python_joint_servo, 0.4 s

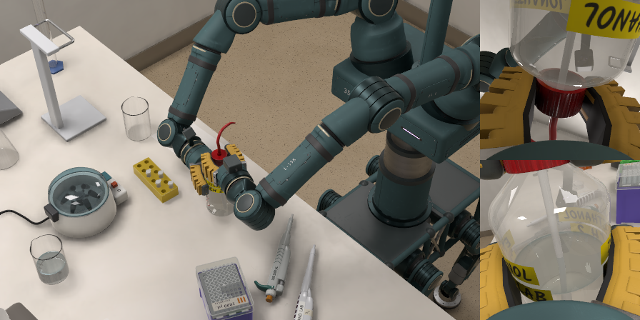R joints 19 70 7 69 64 78 41, 658 -89 996, 9 100 0, 100 -9 0, 66. L joints -9 77 -13 48 -106 -93 58, 658 -91 1075, -30 -95 -8, 95 -30 -1, 35. Torso joints 183. Camera 1452 915 2375, -45 -53 -72, -75 66 -2
right.servo_j([0.334, 1.217, 0.116, 1.209, 1.115, 1.361, 0.710])
right.gripper.move(0.066)
left.servo_j([-0.166, 1.344, -0.229, 0.844, -1.851, -1.625, 1.004])
left.gripper.move(0.035)
torso.move(0.183)

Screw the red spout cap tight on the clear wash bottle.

right.servo_j([0.327, 1.226, 0.114, 1.189, 1.103, 1.375, 0.725])
right.gripper.move(0.086)
left.servo_j([-0.145, 1.352, -0.235, 0.806, -1.862, -1.662, 1.019])
left.gripper.move(0.054)
